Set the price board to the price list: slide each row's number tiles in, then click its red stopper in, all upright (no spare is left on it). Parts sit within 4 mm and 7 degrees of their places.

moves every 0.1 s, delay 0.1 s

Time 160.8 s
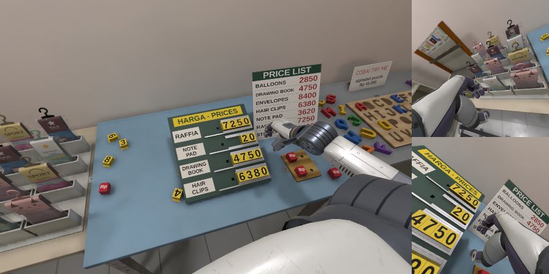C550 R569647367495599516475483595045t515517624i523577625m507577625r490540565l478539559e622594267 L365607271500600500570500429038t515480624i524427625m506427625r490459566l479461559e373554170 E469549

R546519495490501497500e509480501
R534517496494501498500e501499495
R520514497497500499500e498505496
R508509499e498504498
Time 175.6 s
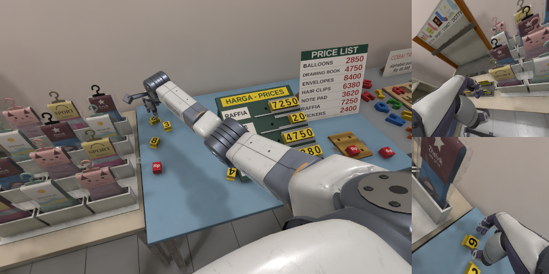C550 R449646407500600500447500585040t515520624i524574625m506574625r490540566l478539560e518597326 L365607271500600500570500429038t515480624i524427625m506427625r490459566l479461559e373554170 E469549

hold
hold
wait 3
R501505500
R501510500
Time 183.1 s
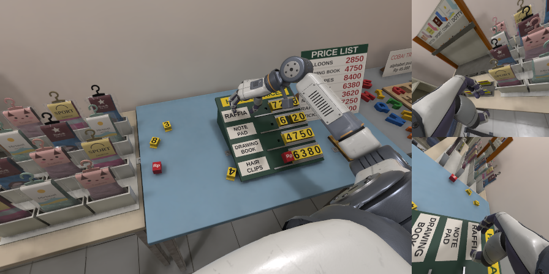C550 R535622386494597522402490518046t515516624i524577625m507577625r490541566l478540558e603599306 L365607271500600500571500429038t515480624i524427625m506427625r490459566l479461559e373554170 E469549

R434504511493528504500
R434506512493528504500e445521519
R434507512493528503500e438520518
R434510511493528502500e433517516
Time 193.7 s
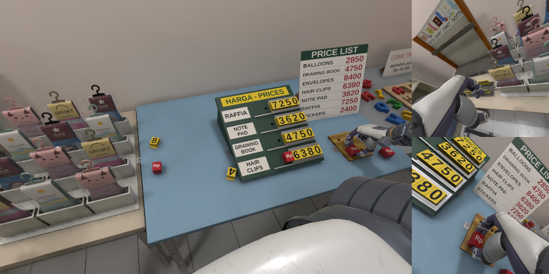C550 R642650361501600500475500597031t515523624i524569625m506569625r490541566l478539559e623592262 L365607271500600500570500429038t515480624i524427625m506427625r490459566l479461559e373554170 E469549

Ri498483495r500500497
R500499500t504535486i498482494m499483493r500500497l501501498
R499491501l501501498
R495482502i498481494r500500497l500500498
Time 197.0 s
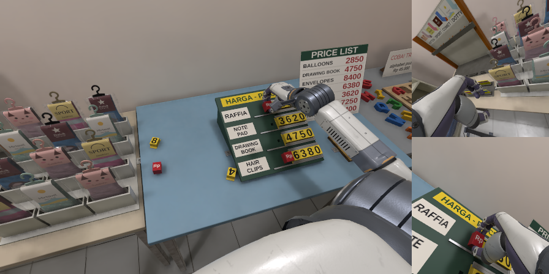C550 R564626396491594533476466591028t515525624i524568625m506569625r490543556l478542551e613601286 L365608271500600500570500429038t515480624i524427625m506427625r490459566l479461559e373554170 E469549

R500504502
hold
hold
R500502501500500499500
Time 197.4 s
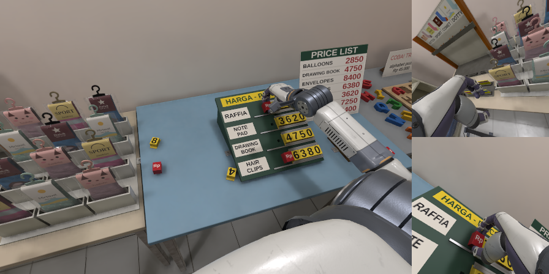C550 R564627397491594533476466591028t515525624i524568625m506569625r490543556l478542551e613602286 L365608271500600500570500429038t515480624i524427625m506427625r490459566l479461559e373554171 E469549

Rt505535486
hold
R500503501
R500505502
R501509503
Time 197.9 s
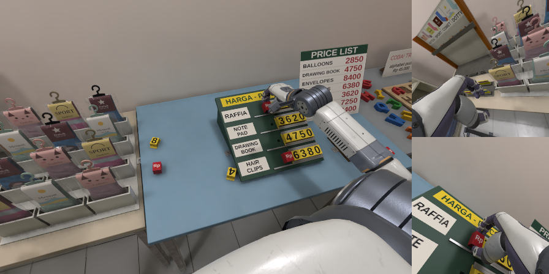C550 R564627397492594533476466591028t515525624i524568625m506569625r490543556l478542551e612602287 L365608271500600500570500429038t515480624i524427625m506427625r490459566l479461559e373554171 E469549

R501513504
R501516506
R501519507t503534487
R501521507
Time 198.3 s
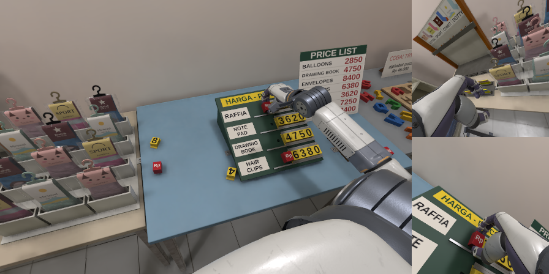C549 R564628398491594534476465590028t515525624i524568625m506568624r490543556l478542551e612603288 L366608272500600500570500429038t515480624i524427625m506427625r490459566l479461559e373554172 E469549

R501521507
R501518506
R501513504
R501508502e502499498
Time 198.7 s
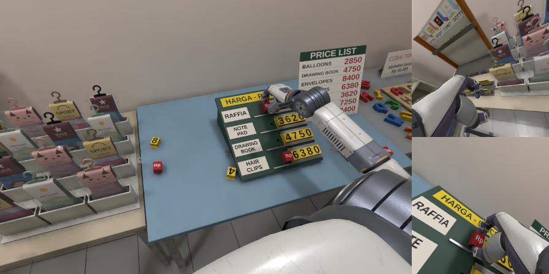C549 R564628399491594534476465590028t515525624i524568625m506568624r490543556l478542551e612603289 L366608272500600500570500429038t515480624i524427625m506427625r490459566l479461559e374554173 E469549

R501503500e503498498
R500500499e502498498
R500499499e501499498
R500499499e501500498
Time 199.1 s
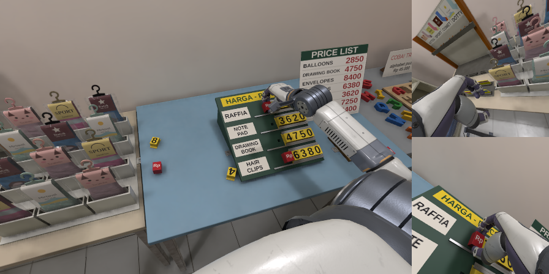C550 R564628397492594533476466591029t515525624i524568625m506568624r490543556l478542551e613601286 L365607271500600500570500429038t515480624i524427625m506427625r490459566l479461559e373554170 E469549

Re501500499
R500499499
hold
hold
Rt502518495i499490498m500491497
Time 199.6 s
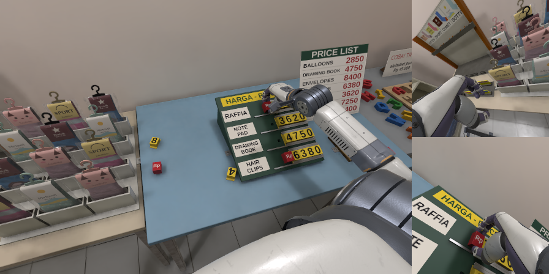C550 R564627396492594533476466591029t515525624i524569625m506569625r490543556l478542551e613601286 L365607271500600500570500429038t515480624i524427625m506427625r490459566l479461559e373554170 E469549

Rt499500500i500499500m500499500
Rt500498500i500502500m500502500
Rt500496500i500504500m500504500
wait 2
R503496498t500494500i500504500m500504500r500499502l501498502
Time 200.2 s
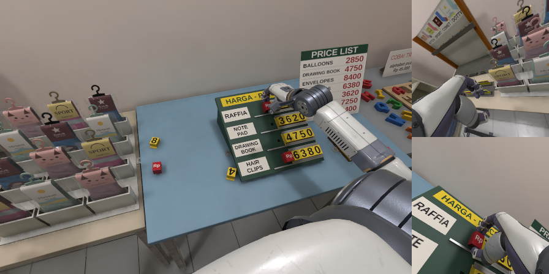C550 R564627396492594533476466591036t515521624i524573625m506573625r490543556l478542551e613601286 L365607271500600500570500429038t515480624i524427625m506427625r490459566l479461559e373554170 E469549

R508490494t500495500r500498506l500499502
R521488488l501498505
R538490483499500500500t500499500l500500504
R553495480497500499500r500500502l500499503
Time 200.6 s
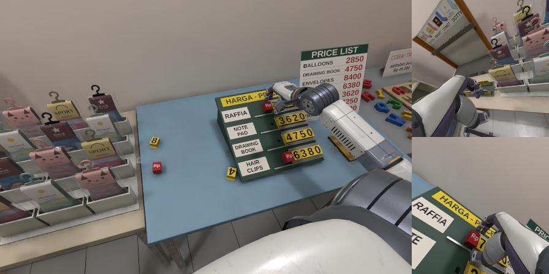C550 R568624394492594533476466591045t515516624i524576625m506576625r490541561l478540554e616599283 L366607271500600500570500429038t515480624i524427625m506427625r490459566l479461559e373554170 E469549

R561500479495500499500r500500502l500500502
R565505479494500499500
R566508479493500498500r500500502l501500502
R566510480493500498500r500500502
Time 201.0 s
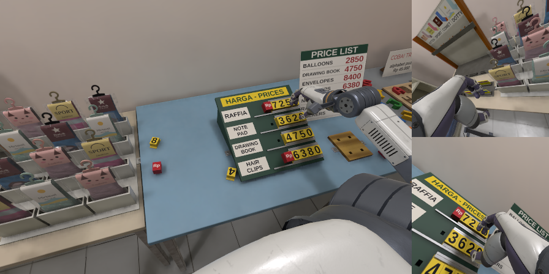C550 R591624385493596528476471593046t515516624i524576625m506577625r490541564l478540557e622593271 L365607271500600500570500429038t515480624i524427625m506427625r490459566l479461559e373554170 E469549

R566511481492500498500
R566513482492500498500l500500501
R566514482492500497500
R565514482493500497500
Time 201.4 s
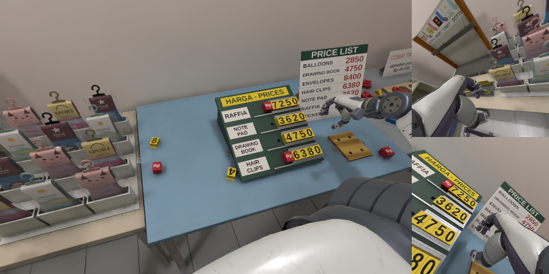C550 R619628376495598517475482595046t515516624i524576625m506577625r490541565l479539559e625589265 L365607271500600500570500429038t515480624i524427625m506427625r490459566l479461559e373554170 E469549

R564514481493500497500
R564515481493500498500
R564515482493500498500
R562515483494500498500
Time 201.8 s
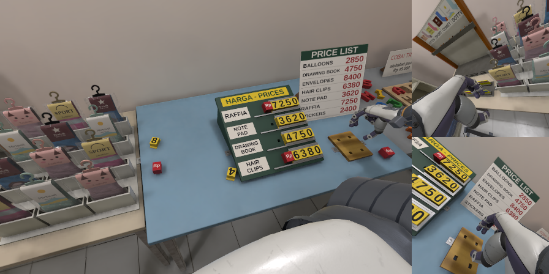C550 R649635367498600506474493596046t515516624i524576625m506577625r490541566l478539559e626587268 L365607271500600500570500429038t515480624i524427625m506427625r490459566l479461559e373554171 E469549

R558516484495500498500
R547516486497500498500
R533514490
R518510494
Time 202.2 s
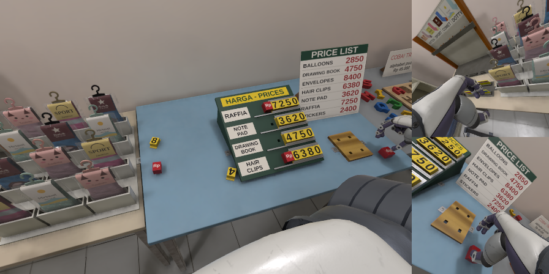C550 R668640361499600501474499597046t515516624i524576625m506577625r490541566l478539559e626584277 L365607271500600500570500429038t515480624i524427625m506427625r490459566l479461559e373554170 E469549

hold
hold
hold
R501505500499501500500
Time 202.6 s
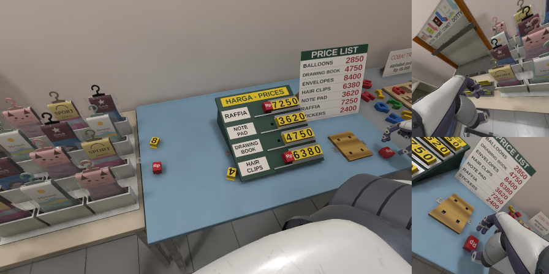C550 R673643359500600501474499597046t515516624i524576625m506577625r490541566l478539559e625583280 L365607271500600500570500429038t515480624i524427625m506427625r490459566l479461559e373554170 E469549

R502510500499502500500
R502514500
R501516500t500504500i499497500m500497500
R500514500500501500500t501509499i499495499m500496499l501500499
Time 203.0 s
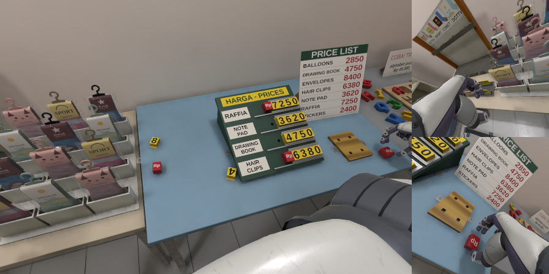C550 R673646359500600500476500597046t515516624i524576625m506577625r490541566l478539559e625584282 L365607271500600500570500429038t515480624i524427625m506427625r490459566l479461559e373554170 E469549

R500509500t500504500i500495500m500496500l501500500
R500505500t500504500i500496500m500496500
Rt500510498i500495499m500495499r500500499l500500499
Rt500502500i500496500m500497500r500500501l500499500
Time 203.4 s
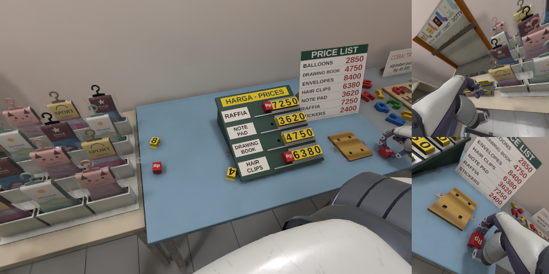C550 R673650359500600500477500597035t515522624i524571625m506572625r490541566l479539559e623585284 L365607271500600500570500429038t515480624i524427625m506427625r490459566l479461559e373554170 E469549

Ri500499500m500499500
Rt501513497i499493498m500493498r500500499l500500499
Rt503528491i498487496m500487495r500500497l501500497
Rt504534487i498484495m499484494
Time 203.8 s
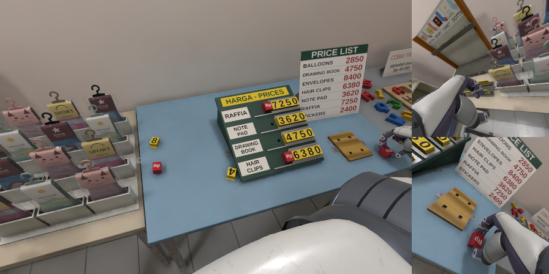C550 R673650359500600500477500597030t515524624i524569625m506569625r490540565l479539558e623585284 L365607271500600500570500429038t515480624i524427625m506427625r490459566l479461559e373554170 E469549

R499499500r500500497l501501497
R496492500t504533488i498482495m499484494r500500497
R490484501500499500500l500500498e507496482
R477477505501491500500r500500497l500500498
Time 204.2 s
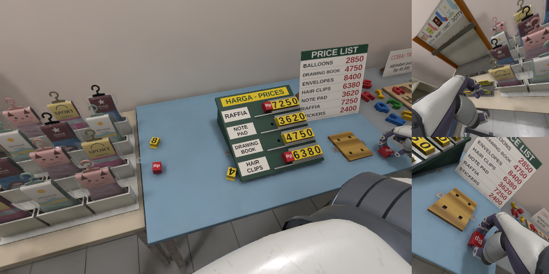C550 R672649359500600500477500597029t515526624i523569625m506569624r490540561l479540555e624585280 L365607271500600500570500429038t515480624i524427625m506427625r490459566l479461559e373554170 E469549

R464475509502482500500
R457476516503472500500t503533487r500501497l500501498
R456479522504465500500
R457483527504461501500
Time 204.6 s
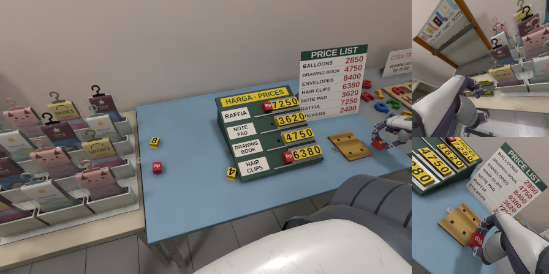C550 R660640363500600502455498589029t515526624i523569625m506569624r490540559l479540553e625584278 L365608271500600500571500429038t515480624i524427625m506427625r490459566l479461559e373554171 E469549

R460486526504459500500r500501498l500501499
R464486523505461499500
R469488517505465499500
R469490514505465498500
